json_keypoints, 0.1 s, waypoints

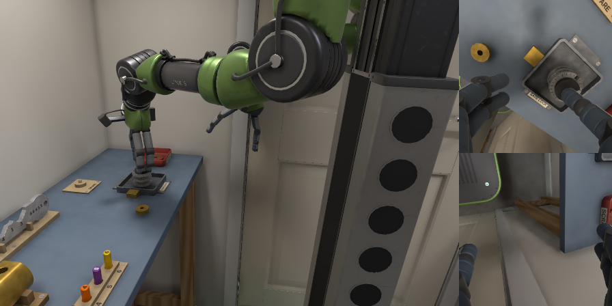R 201 -222 112, 35 0 -94, 94 0 35, 126, tips 0 -75 146, 12 74 147, -12 74 147. L 416 -30 93, 0 0 -100, 58 -82 0, 57, tips 0 38 145, 12 -37 147, -12 -36 147. Base. Camera 139 626 385, 8 -93 -36, -99 -10 4
{"right": {"points": [160.0, -222.2, 224.3, 132.9, -222.3, 86.5, 270.0, -221.7, 136.9], "thumb": [0.0, -74.9, 145.6], "index": [11.5, 73.7, 146.7], "middle": [-11.5, 73.7, 146.7]}, "left": {"points": [416.0, -29.7, 213.0, 438.3, -61.7, 93.1, 393.9, 1.3, 92.8], "thumb": [0.0, 37.7, 145.3], "index": [11.5, -36.6, 146.8], "middle": [-11.5, -36.4, 146.8]}, "base": [0.0, 0.0, 0.000]}

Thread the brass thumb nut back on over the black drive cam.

{"right": {"points": [159.6, -221.6, 224.5, 132.6, -221.8, 86.7, 269.7, -221.1, 137.2], "index": [11.5, 73.6, 146.7], "middle": [-11.5, 73.6, 146.7]}, "left": {"points": [392.0, 22.3, 198.0, 413.9, -8.9, 77.9, 369.6, 54.1, 78.1], "thumb": [0.0, 37.4, 145.3], "index": [11.5, -36.9, 146.9], "middle": [-11.5, -36.5, 146.8]}, "base": [0.9, -0.6, 0.001]}
